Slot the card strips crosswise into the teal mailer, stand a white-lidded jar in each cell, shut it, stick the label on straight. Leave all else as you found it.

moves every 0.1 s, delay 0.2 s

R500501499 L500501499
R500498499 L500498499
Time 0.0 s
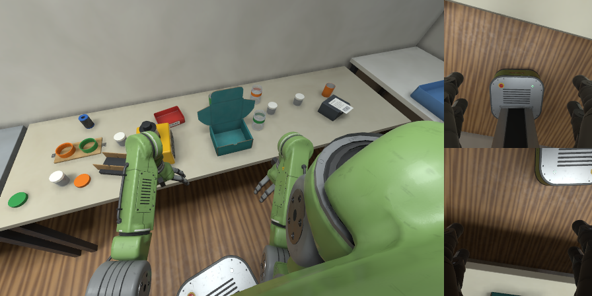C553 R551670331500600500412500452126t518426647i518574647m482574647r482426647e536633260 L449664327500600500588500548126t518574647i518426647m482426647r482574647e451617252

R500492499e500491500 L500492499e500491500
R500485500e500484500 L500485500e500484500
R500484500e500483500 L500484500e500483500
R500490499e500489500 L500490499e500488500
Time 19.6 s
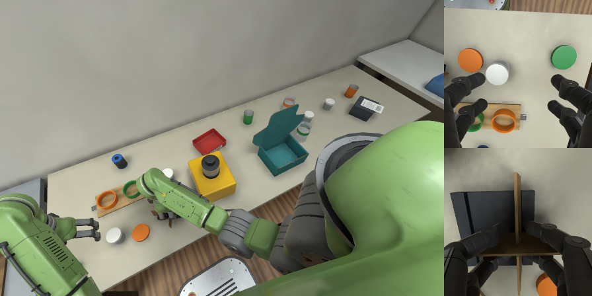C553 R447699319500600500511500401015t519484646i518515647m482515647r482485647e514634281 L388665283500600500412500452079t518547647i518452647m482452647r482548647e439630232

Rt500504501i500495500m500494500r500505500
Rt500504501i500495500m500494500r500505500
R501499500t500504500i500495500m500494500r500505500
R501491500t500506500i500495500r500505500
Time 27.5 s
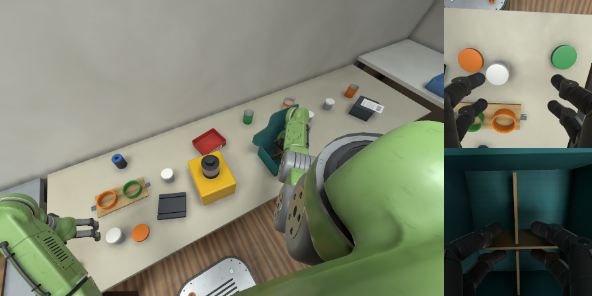C553 R577700392500600500547500412045t519468646i518529646m482530647r482471647e555619320 L388665283500600500412500452079t518547647i518452647m482452647r482548647e439630232

R500501499t500489500i500513500m500513500
hold
hold
hold
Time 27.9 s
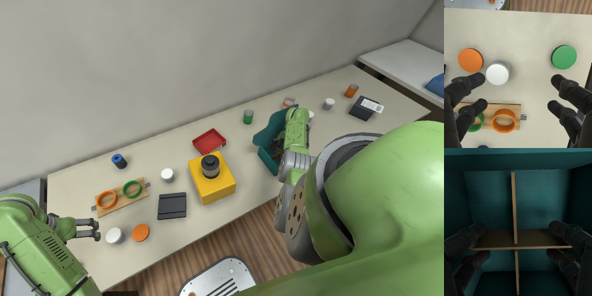C553 R577700392500600500547500412078t519452646i518547647m482547647r482453647e555619320 L388665283500600500412500452079t518547647i518452647m482452647r482548647e439630232

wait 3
R500499500
R500490500
R500477499
R499461498
R496449494500501500500
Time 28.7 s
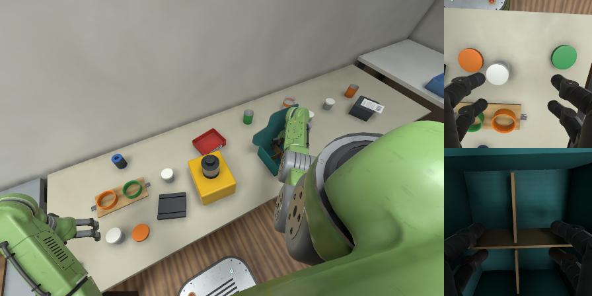C553 R577697392500600500547500412079t519452646i518548647m482548647r482452647e554618319 L388665283500600500412500452079t518547647i518452647m482452647r482548647e439630232

R486448484499507500500
R475454473499513500500
R466461466499516500500
R461464465499517500500
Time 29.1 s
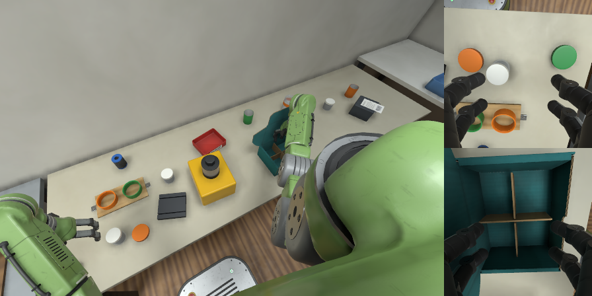C553 R573677387500600501541500409080t519452646i518548647m482548647r482452647e550617311 L388665283500600500412500452079t518547647i518452647m482452647r482548647e439630232

R455469469499517501500
R449473476499518501500
R444479484498518501500
R441482490498517501500
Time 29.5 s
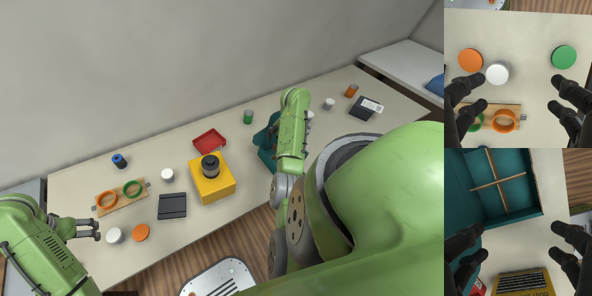C553 R556662374500600501517501401080t519452646i518548647m482548647r482452647e542617299 L388665283500600500412500452079t518547647i518452647m482452647r482548647e439630233

R439484492499517501500e483491497
R438484493499517500500
R438484492499517500500
R438484493500517501500
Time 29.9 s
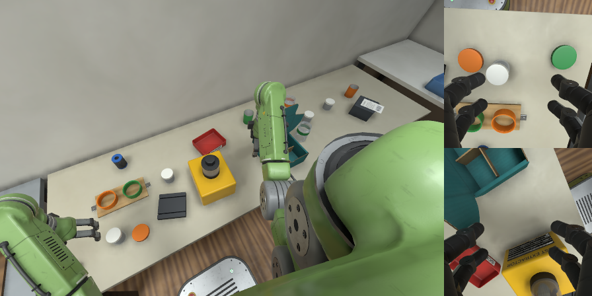C553 R531654370500600501492501400080t519452646i518548647m482548647r482452647e535614296 L388665283500600500412500452079t518547647i518452647m482452647r482548647e439631232

R439485493500517501500
R439487493500517501500
R438493494500517501500
R438501495500517501500
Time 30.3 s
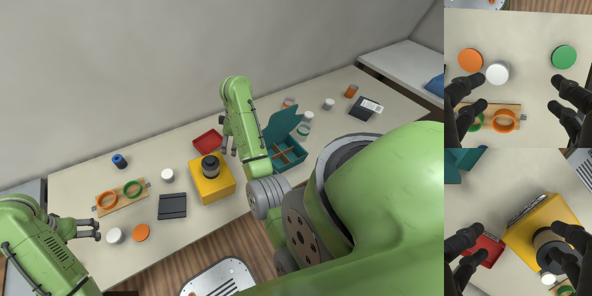C553 R504647367501600500467500406080t519452646i518548647m482548647r482452647e526612299 L388665283500600500412500452079t518547647i518452647m482452647r482548647e439631232

R439510495500517501500
R439517496500517501500
R443525495500517501500
R446531495500517501500
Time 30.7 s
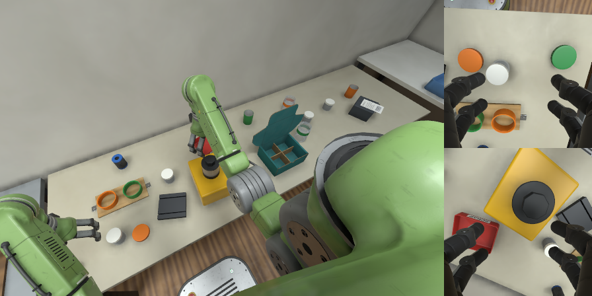C553 R478649365501600500444500417080t519452646i518548647m482548647r482452647e514615305 L388665283500600500412500452079t518547647i518452647m482452647r482548647e439631232

R449537494501516501500
R451540493501516502500
R454541493501516502500
R457538494501516502500
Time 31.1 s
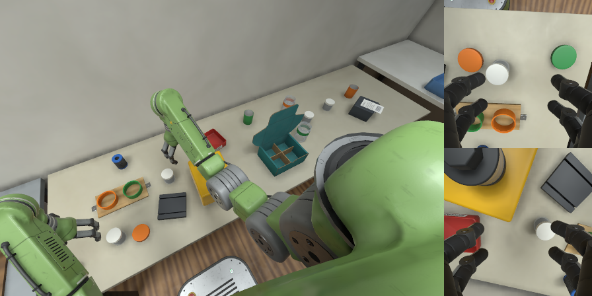C553 R455662363502600499426501433080t519452646i518548647m482548647r482452647e501623308 L388665283500600500412500452079t518547647i518452647m482452647r482548647e439631232

R466531495501513502500
R477521496501508502500
R489512498501504501500
R497505499
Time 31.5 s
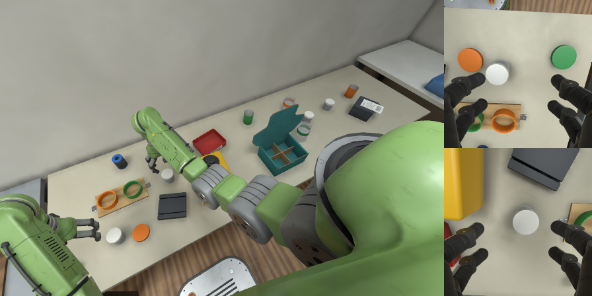C553 R439676361501600499413501450080t519452646i518548647m482548647r482452647e494620309 L388665283500600500412500452079t518547647i518452647m482452647r482548647e440631232

hold
hold
hold
hold
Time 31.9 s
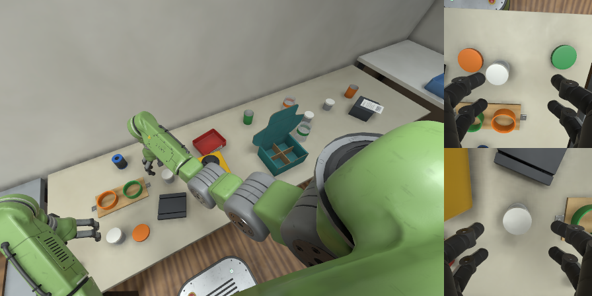C553 R436678360501600500412500452080t519452646i518548647m482548647r482452647e493620309 L388665283500600500412500452079t518547647i518452647m482452647r482548647e439631232

R502501500
hold
R502500500
hold
hold
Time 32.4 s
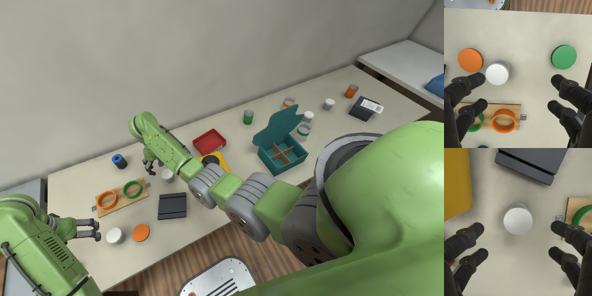C553 R437678360500600500412500452080t519452646i518548647m482548647r482452647e493620309 L388665283500600500412500452079t518547647i518452647m482452647r482548647e439631232

hold
R500508499t500506500i500495500m500495500r500505500
R501516499
R501524499i500495500m500495500r500505500
